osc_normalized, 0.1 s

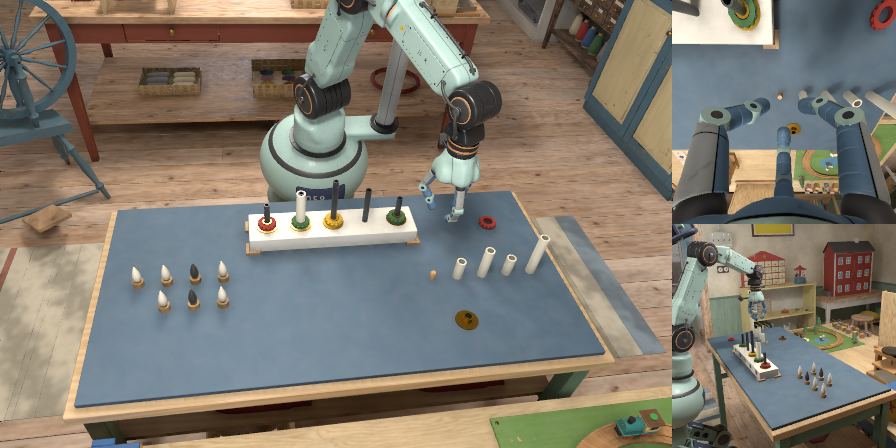R 415 204 185, -1 1 -100, 50 86 0, 38, tips 0 -27 146, 23 14 146, -23 13 147. Base. Camera 1190 -202 913, -71 16 -69, 16 99 6

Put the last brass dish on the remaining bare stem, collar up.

[0.151, 0.036, -0.071, 0.000, 0.000, 0.000, 0.47, 0.000, 0.000, 0.000, 0.000, 0.000, 0.000, 0.000, 0.000, 0.000, 0.000, 0.000, 0.000]
